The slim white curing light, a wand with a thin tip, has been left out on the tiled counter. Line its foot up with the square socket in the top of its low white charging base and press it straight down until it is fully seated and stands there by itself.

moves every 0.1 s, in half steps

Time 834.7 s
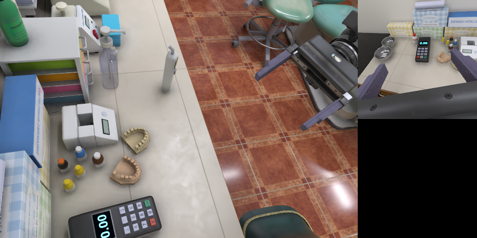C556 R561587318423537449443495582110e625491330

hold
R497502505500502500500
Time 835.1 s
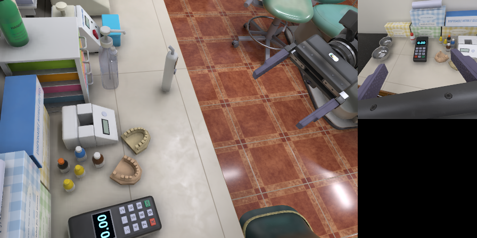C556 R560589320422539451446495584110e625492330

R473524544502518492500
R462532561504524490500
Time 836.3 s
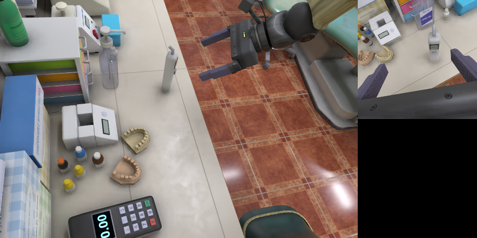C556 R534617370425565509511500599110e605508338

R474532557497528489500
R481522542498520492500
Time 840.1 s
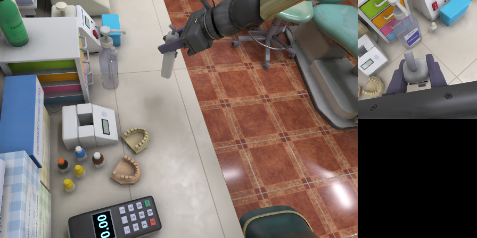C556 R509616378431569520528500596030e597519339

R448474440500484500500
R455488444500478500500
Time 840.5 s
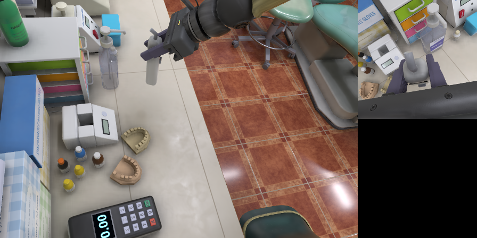C556 R499613366429570510513499599030e599522346

R468498460499476502500e529564579
R468498457500474500500e521574569
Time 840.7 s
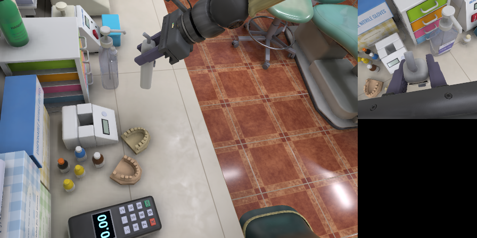C556 R496613363429570505506500600030e603529354

R465498450500472500500
R460498447499470502500
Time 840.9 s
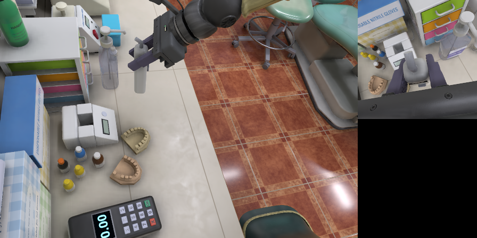C556 R492613357429570498496499600030e604537361

R457500443499472502500
R461500445499476502500
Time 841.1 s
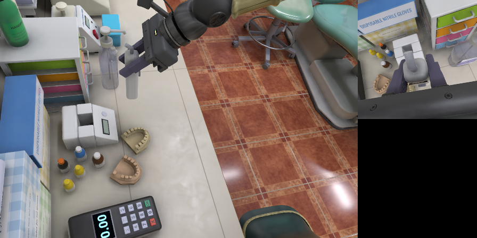C556 R487613350430570488483500598030e602546363

R469498455499486502500
R481498474
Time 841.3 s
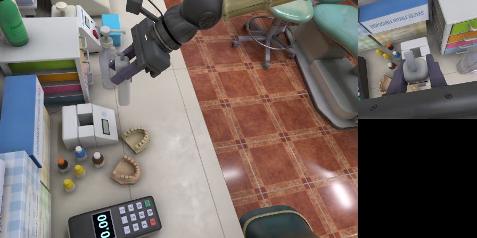C556 R483614345430570483477500597030e599551362

R491498488500498500500
hold
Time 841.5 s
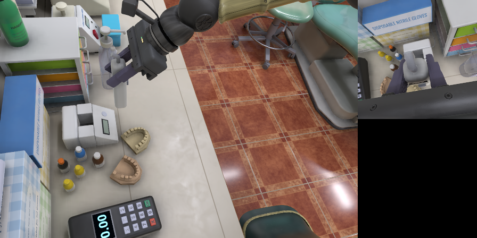C556 R482613344430570483476500597030e598551361

hold
hold
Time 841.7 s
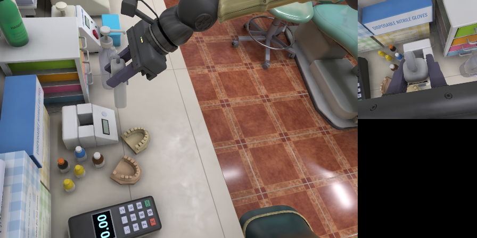C556 R482614344430570483476500597030e598552361

hold
R498498499
R490500496
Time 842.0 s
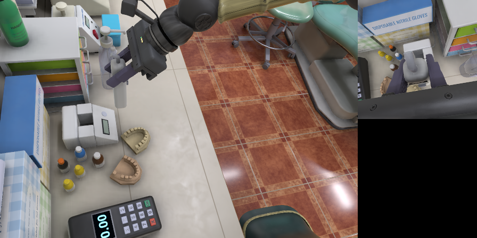C556 R482613344430570483476500597030e598552361

R480500490
R466500486
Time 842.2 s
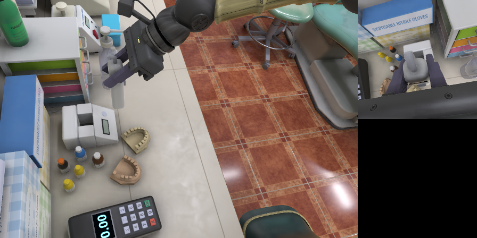C556 R480614343431570483476500597030e596553360

R458498484
R457500483
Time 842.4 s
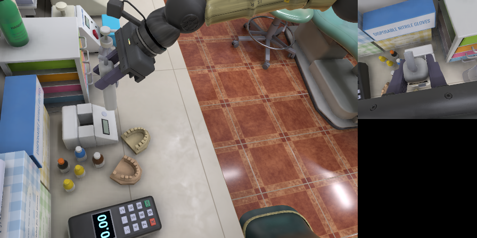C556 R475614341431570482476500597030e592556357

R454498483501500503500
R454500483
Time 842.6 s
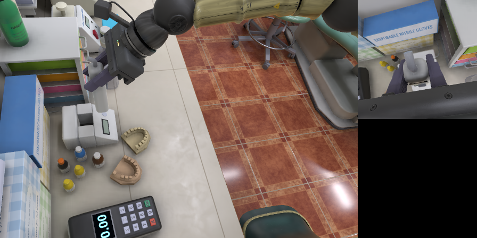C556 R470614339430569482475500597030e588559353

R458504484
R464514485
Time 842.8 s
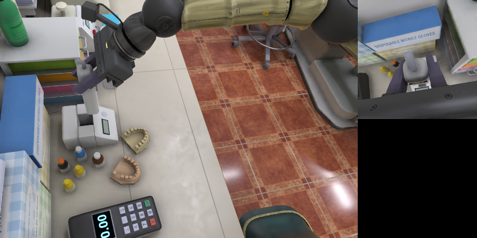C556 R465614337430569482475500597030e584562348

R471524489
R484524495
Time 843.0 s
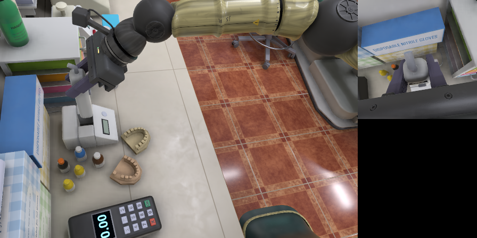C556 R461617336430569482475500597030e580566344

R496524500
R502520501
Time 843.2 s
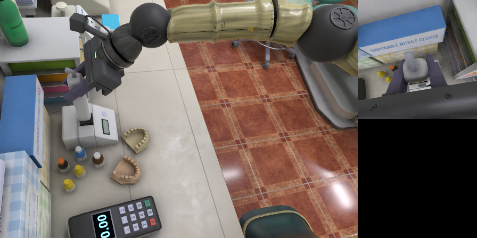C556 R461620336430569483476500597030e580568343

R501520498
R500520500
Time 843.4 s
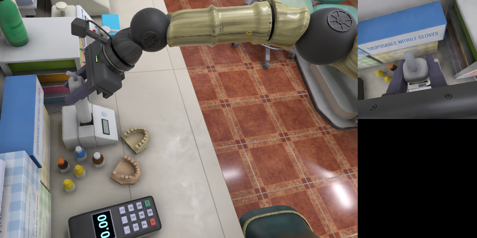C556 R461622336430569483476500597030e580570343

R500518500
hold
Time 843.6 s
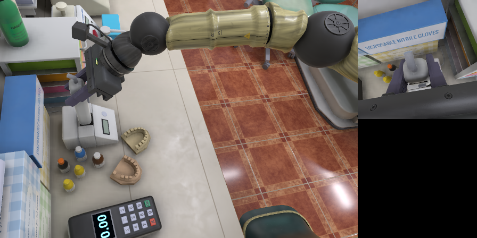C556 R461624336429569482476500597030e579571342

hold
hold
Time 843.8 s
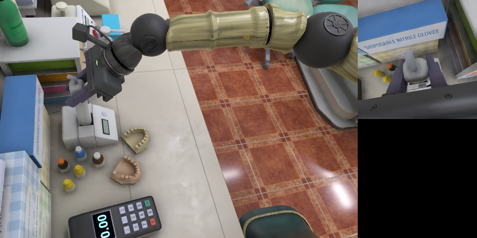C556 R461624336429569482476500597030e579571342

R502516501
R502528501
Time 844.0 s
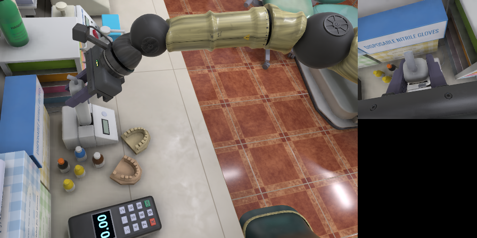C556 R461625336429569482476500597030e579572342

R502536501
R502538501
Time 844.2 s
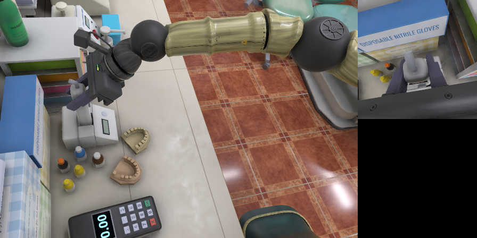C556 R461628336429569482475500597030e579574342

R502538501
R502534501
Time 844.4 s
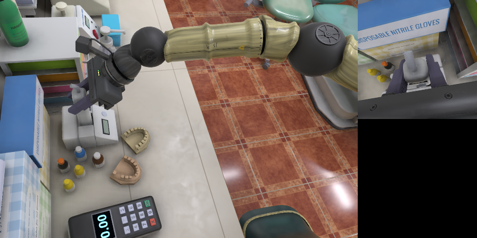C556 R461632336429569482476500597030e579577342

R502530501
R502524501
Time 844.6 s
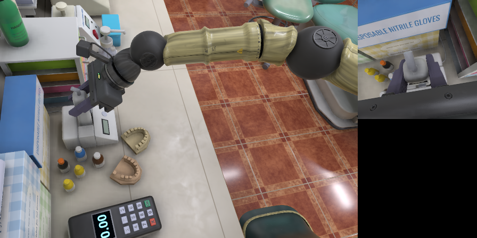C556 R461634336429568483476499597030e579578341

R502526501
hold
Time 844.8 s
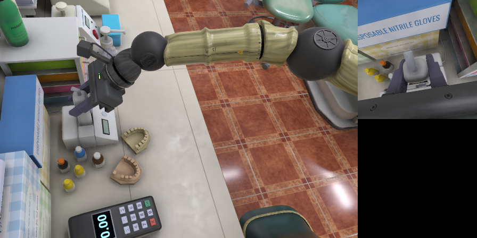C556 R461634336429568483476499597030e579578341

R502522501
R502518501
